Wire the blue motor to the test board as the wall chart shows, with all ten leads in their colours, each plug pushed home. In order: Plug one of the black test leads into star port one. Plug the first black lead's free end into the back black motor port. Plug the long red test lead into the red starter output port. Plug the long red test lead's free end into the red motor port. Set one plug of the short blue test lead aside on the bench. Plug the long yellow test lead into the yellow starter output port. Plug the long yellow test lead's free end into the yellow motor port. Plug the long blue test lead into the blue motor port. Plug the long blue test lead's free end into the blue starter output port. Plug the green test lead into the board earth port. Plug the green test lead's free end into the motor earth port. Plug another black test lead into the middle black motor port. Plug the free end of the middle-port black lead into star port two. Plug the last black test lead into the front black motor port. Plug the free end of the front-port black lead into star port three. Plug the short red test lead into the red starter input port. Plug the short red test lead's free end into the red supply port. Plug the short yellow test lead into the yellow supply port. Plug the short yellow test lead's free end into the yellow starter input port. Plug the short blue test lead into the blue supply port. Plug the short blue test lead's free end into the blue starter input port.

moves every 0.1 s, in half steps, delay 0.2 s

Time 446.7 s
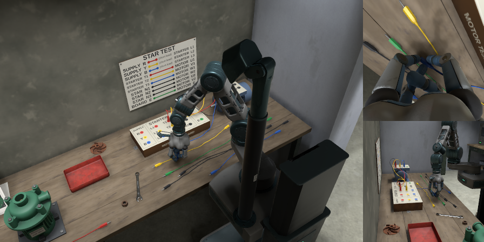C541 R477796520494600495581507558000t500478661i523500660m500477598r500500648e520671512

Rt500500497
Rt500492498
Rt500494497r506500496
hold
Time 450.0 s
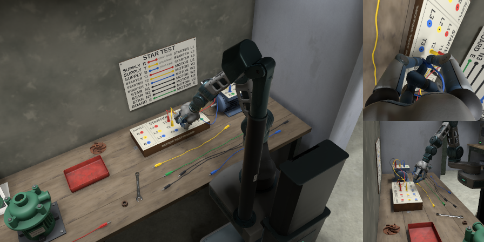C541 R482777564460585535497461592000t500484657i523500660m500477598r500500648e547666515

R498500499
hold
hold
hold
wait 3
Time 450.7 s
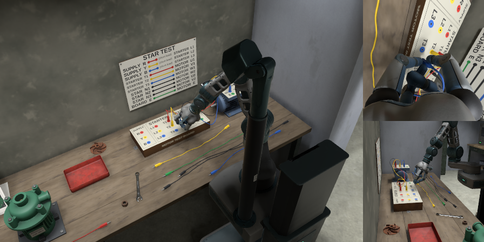C541 R482777564459584536496459591000t500484657i523500660m500477598r500500648e546666515

hold
hold
hold
hold
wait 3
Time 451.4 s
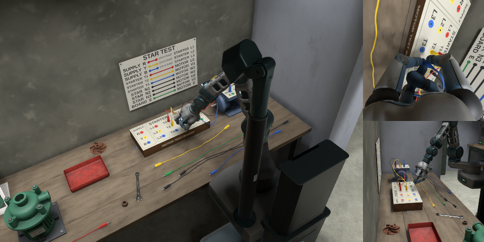C541 R482777564459584536496459591000t500484657i523500660m500477598r500500648e546666515

hold
hold
hold
hold
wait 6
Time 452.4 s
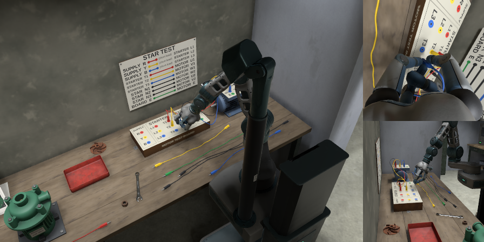C541 R482777564459584536496459591000t500484657i523500660m500477598r500500648e546666515

hold
hold
hold
hold
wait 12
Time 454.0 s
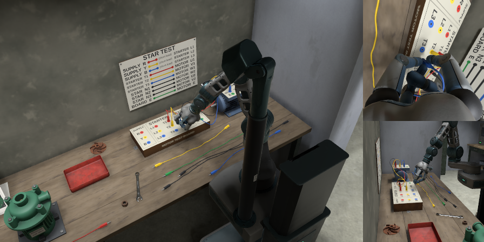C541 R482777564459584536496459591000t500484657i523500660m500477598r500500648e546666515

hold
hold
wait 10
R490506499502500501500
R480512499503500505500
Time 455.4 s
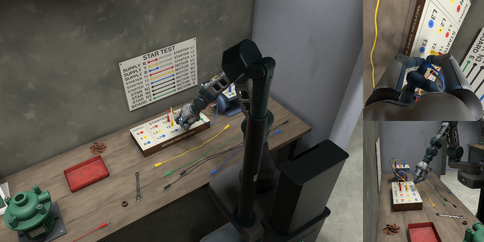C541 R482777564459584536496459591000t500484657i523500660m500477598r500500648e546666515

R470518498504500508500
R469520500504500508500e471518513
R479520503503500505500
R492518506
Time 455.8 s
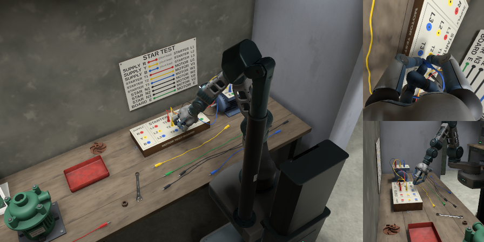C541 R478780563456582537498458591000t500484657i523500660m500477598r500500648e542668516

R498512506
R499508504
R501506506
R502508504
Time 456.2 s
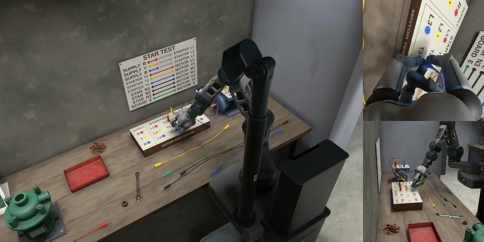C541 R475783564454580538499457590000t500484657i523500660m500477598r500500648e538670519

R500508503
R500506500
R500504500
hold
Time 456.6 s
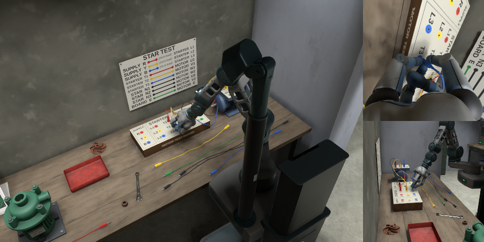C541 R475785565454580538499456590000t500484657i523500660m500477598r500500648e537671520

hold
R500502500500494500500
R500504503500488500500
R502504504500480500500
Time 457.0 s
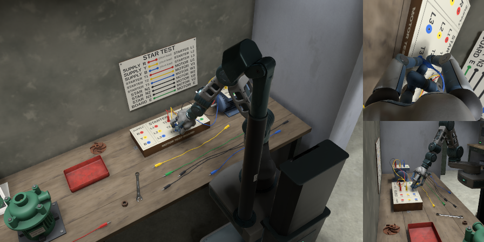C541 R475785565454580538499456590000t500484657i523500660m500477598r500500647e537672520

R502504504500474500500
R502504504500476500500
R500504503500486500500
R500504500500502500500
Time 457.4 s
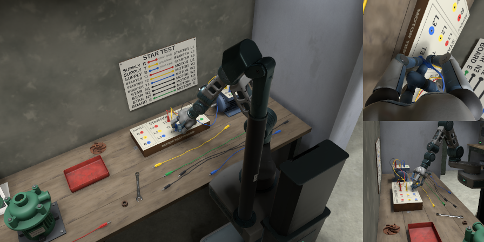C541 R475786566449580532487456589000t500484657i523500660m500477598r500500647e540672523

R500506497498518499500
R498506493498528499500
R498506493498534499500
R497506495501534498500
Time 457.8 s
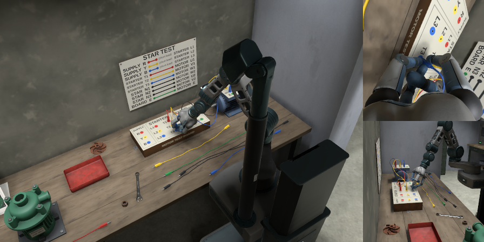C541 R475786566449580532487456589000t500484657i523500660m500477598r501500647e540673523

R497506495501532498500
R498504496501524498500
R498502499500514500500
R500502500500496500500
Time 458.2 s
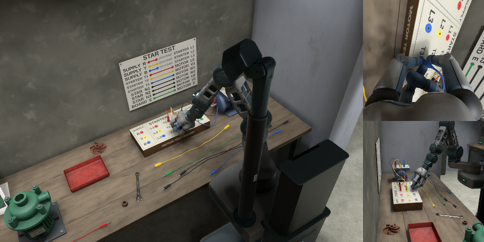C541 R475787565458580543508457590000t500484657i523500660m500477598r501500647e532672518

R500504503500482500500
R502504504500476500500
R500502503500480500500
R502500501500488500500
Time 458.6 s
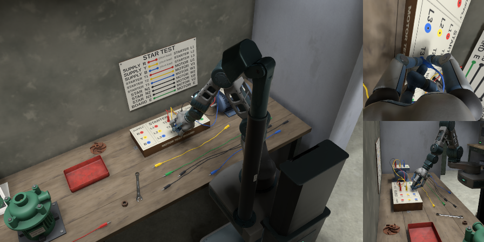C541 R475787565458580542507456590000t500484657i523500660m500477598r501500647e532672519

hold
hold
Rt500496500i503500500r489500507
Ri505500500r490500503
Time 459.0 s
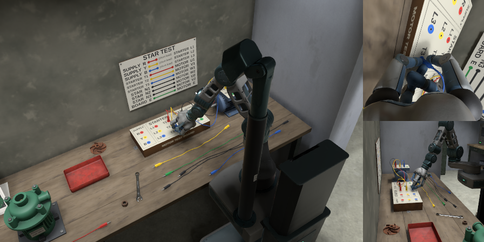C541 R475787565454580538499456590000t500484657i523500660m500477598r500500647e535672521

Ri506500500
Rr492500501
Ri499500500r489500504
Rr488500505
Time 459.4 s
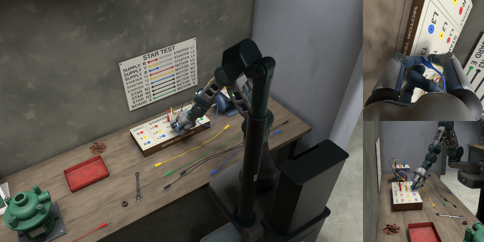C541 R476787565454580538499456590000t500480657i527500660m500477598r492500651e535672521

Ri497500500r492500503
hold
Ri500500498r498500501
Ri502500498r499500502
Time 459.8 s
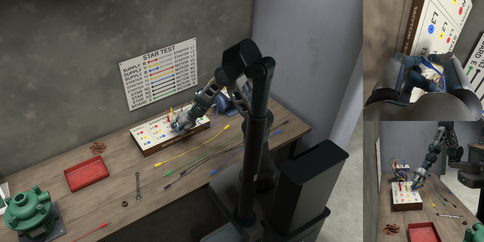C541 R475787565454580538499456590000t500480657i527500660m500477598r480500655e535672521

hold
Ri501500499
R497500500500500497500
R494496501500502487500
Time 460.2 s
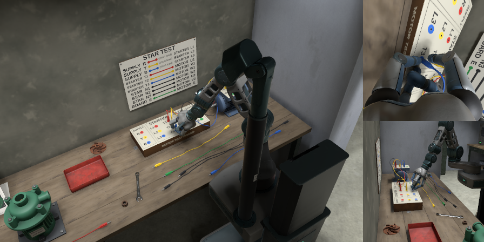C541 R475787565454580538499456590000t500480657i528500659m500477598r478500657e535672521

R493490499501506477500r499500501
R491486498500506472500
R490484499502506470500
R490486499502508470500
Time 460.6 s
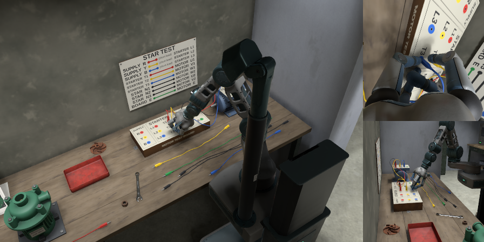C541 R475786565464585539496457590000t500480657i528500658m500477598r478500657e533671519

R490486499502508470500
R490486499502506470500i501500499
R491488498502506473500
R494492498501506483500
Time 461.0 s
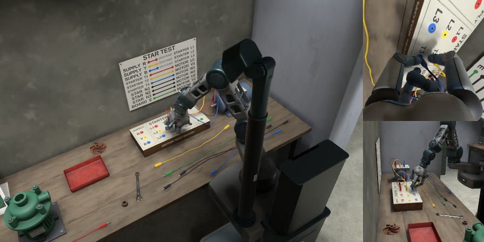C541 R473783565484590541491457590000t500480657i528500658m500477598r477500658e526671515

R497498500501502493500
hold
R500500500
hold
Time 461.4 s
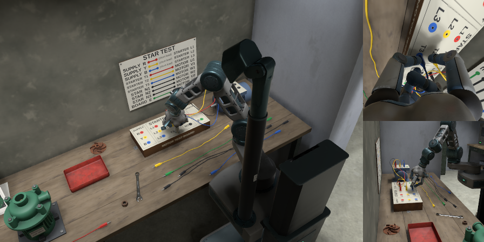C541 R473782565495591542488458590000t500480657i528500657m500477598r477500658e520672514

Ri493500501r507500500
Ri487500496r516500493
Ri484500493r516500492
Ri484500492r516500491
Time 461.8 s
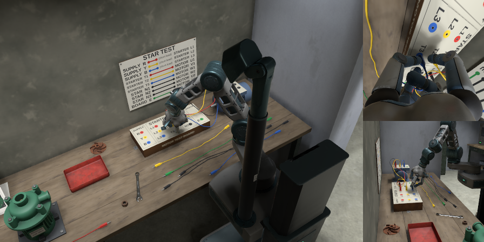C541 R472782565495591542488458590000t500480657i525500658m500477598r481500658e520672514

Ri487500493r515500490
Ri488500494r514500490
Ri487500494r514500490
Ri487500493
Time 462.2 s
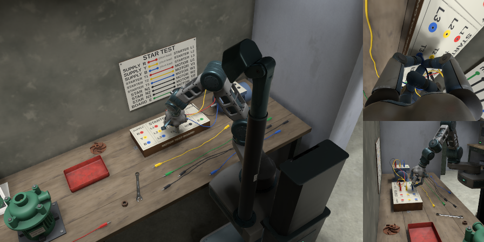C541 R473782565495591542488458590000t500480657i512500652m500477598r494500651e520672514

Ri488500493
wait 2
R500506500
R500512500
R500518500
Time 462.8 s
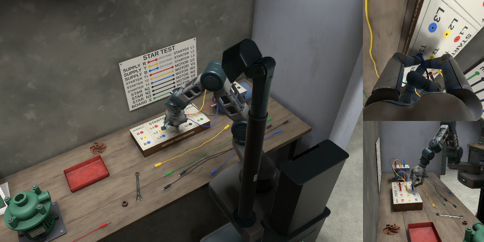C541 R472782565495591542488458590000t500480657i511500652m500477598r494500651e520672514

R501524498
R501528498
R500532500
R500534500
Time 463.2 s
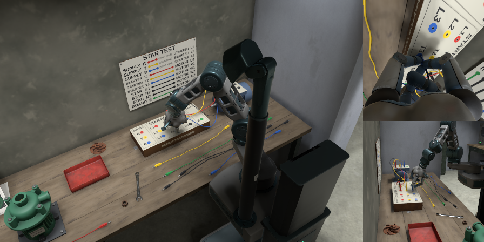C541 R472783565494590543489457590000t500480657i511500651m500477598r494500650e519673514

R500532500
R501534498
R500536500
hold
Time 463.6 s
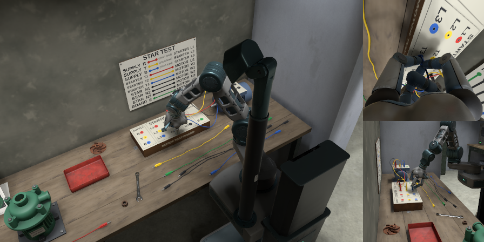C541 R473784565494590543489457589000t500480657i511500650m500477598r494500649e518673514

hold
R501528498
R501522498
R501516498
R500510500
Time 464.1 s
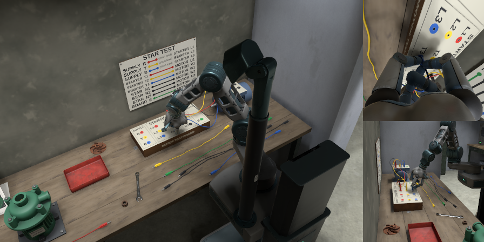C541 R473784565494590543489457590000t500480657i511500650m500477598r494500649e518673514

hold
R498512499
hold
hold
Rt500485501i507500500r491500502
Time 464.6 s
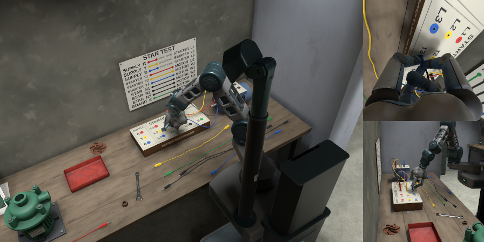C541 R473784565494590542489457590000t500480657i511500650m500477598r494500650e519673514

Rr492500500
Rt500489500i507500499
Ri507500499r491500501
Ri508500501r489500503
Ri504500503r490500505
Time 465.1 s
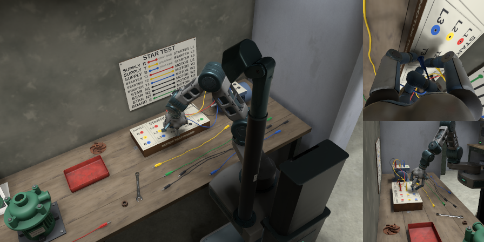C541 R472785565495591542488458590000t500466658i517500650m500477598r487500650e518674515

Ri496500502r500500503
Ri493500501r505500501
Ri494500501r505500501
Ri497500502r501500502
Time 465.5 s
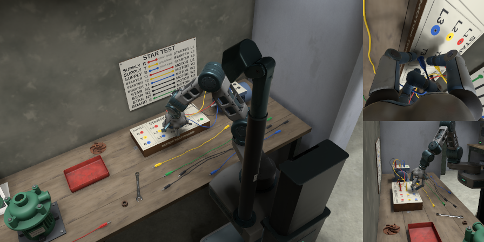C541 R472785565495591542488458590000t500465657i522500652m500477598r477500654e518674515

Ri500500503r499500503
Ri502500503
R500498500500502500500i503500503
R501486498497508503500
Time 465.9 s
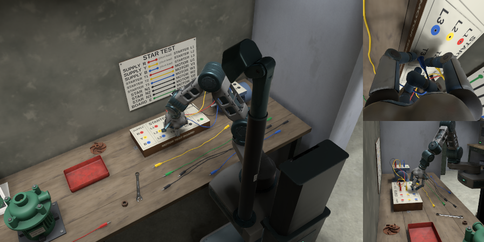C541 R472785565495591542488458590000t500465657i516500654m500477598r481500656e518674515

R501470496493514505500i502500502
R502450494489522507500
R502434491487528510500
R502420486485532511500
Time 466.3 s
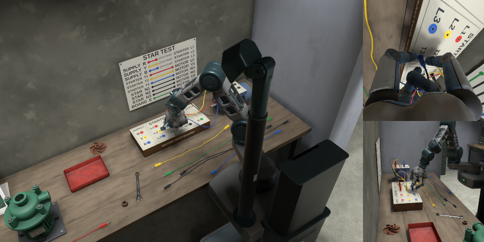C541 R473782564495592540494460591000t500465657i520500657m500477598r480500657e520672514

R501416480484534510500
R500440463485534508500
R498474443485534508500
R496512421485534506500
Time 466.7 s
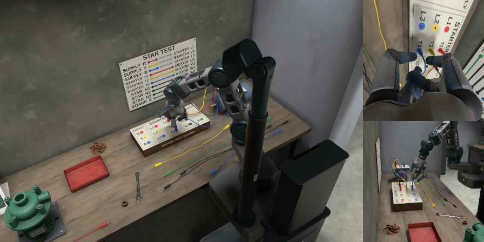C541 R473766561496595531518470594000t500465657i520500658m500477598r480500657e529667511

R495536410485534506500
R494548404486534504500e489504488
R494548401486532504500
R497548401483532504500
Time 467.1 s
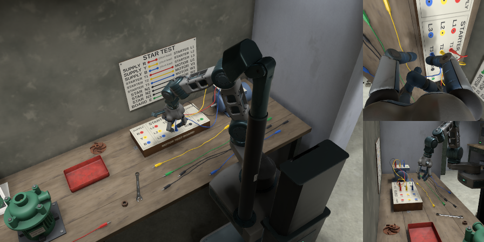C541 R472767546497597522542481589000t500465657i520500658m500477598r480500657e530665507

R494546401483534504500
R494546401485534503500
R496548402486534501500
R496548402486534501500
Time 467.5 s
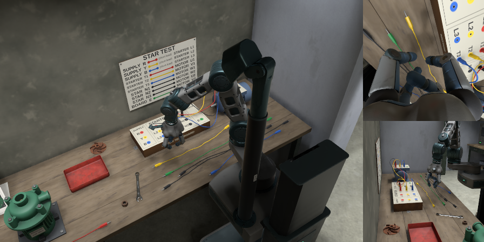C541 R471777524499599513563491577000t500465657i520500658m500477598r480500657e526666504

R496546405486532501500
R496534427489526501500
R497522451493518499500
R499512476
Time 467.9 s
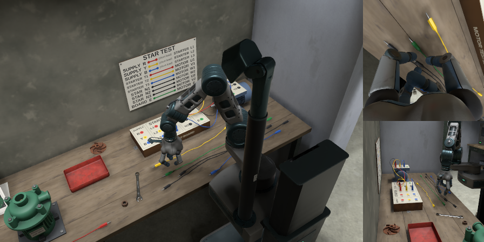C541 R470787503500600503580498560000t500465657i520500658m500477598r480500657e517668499

R501504493497502500500
hold
hold
hold
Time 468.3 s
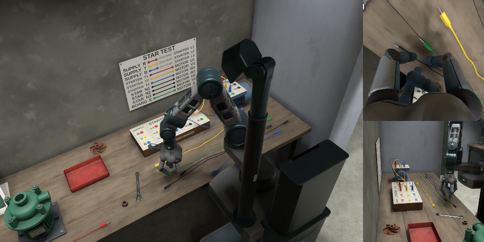C541 R470790496501600500585499553000t500465657i520500658m500477598r480500657e514669497

hold
hold
R488512511499500504500
R478526520496500507500
R471540528495498509500
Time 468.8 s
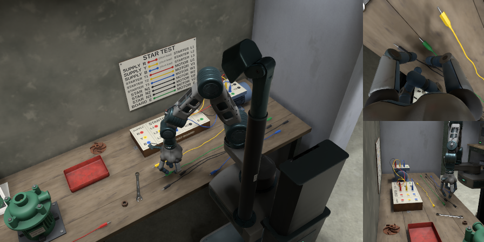C541 R470790496500600500585500553000t500465657i520500658m500477598r480500657e514669498

R471546528495498509500
R483540517
R495530506
R500520500
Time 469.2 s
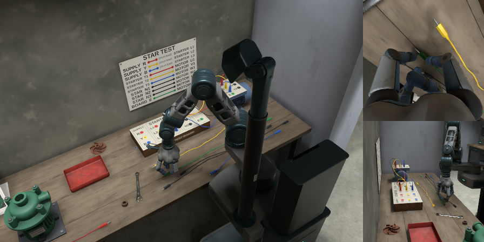C541 R464798501495600497584506553000t500465657i520500658m500477598r480500657e508673501

R500514500
R500512500
R500510500
hold
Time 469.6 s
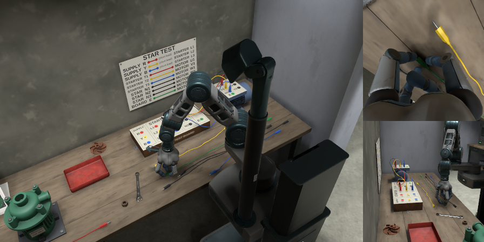C541 R463803502494600496584507553000t500465657i520500658m500477598r480500657e504676502

R503504500500500500500t500499501
hold
Rt500498502
Rt500497502
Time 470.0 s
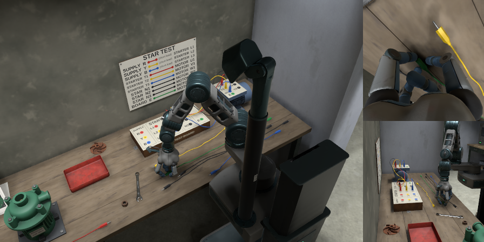C541 R463804502493600496584508553000t500466657i520500658m500477598r480500657e503676503

hold
Rt500497501
Rt500493500i496500499r506500500
Rt500492499i493500500r514500493
Rt500491499i493500500r516500492
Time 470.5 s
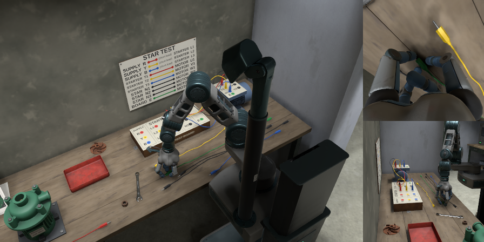C541 R463804502493600496584508553000t500463659i520500657m500477598r480500657e503676503

Rt500499499i493500500r512500493
Rt500504500i493500499
Ri492500497
Rt500503500i491500496
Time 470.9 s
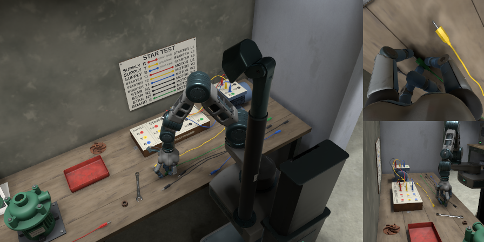C541 R463804502493600496584508553003t500455658i517500659m500477598r490500653e503676502

Rt500502500i492500495
Ri495500496
Ri496500496
Ri495500496
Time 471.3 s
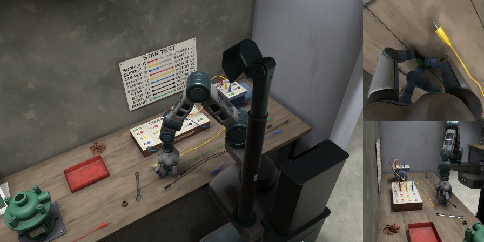C541 R463804502493600497584507553000t500459658i516500659m500477598r490500653e503676502

Ri493500496
Ri491500496
Ri489500496
R500490500i490500497
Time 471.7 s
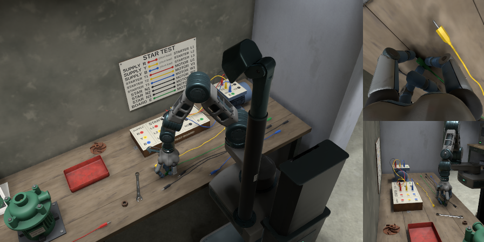C541 R463804502494600496584507554000t500460658i518500657m500477598r491500653e503676502

R500472500i491500498
R500460500i490500498
R500460500
R499474502
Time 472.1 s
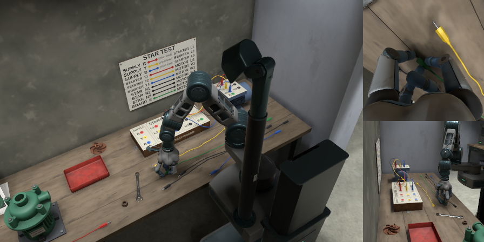C541 R463801502494600496584507553000t500460658i518500659m500477598r491500653e505675502

R500490500
R500498500
hold
hold
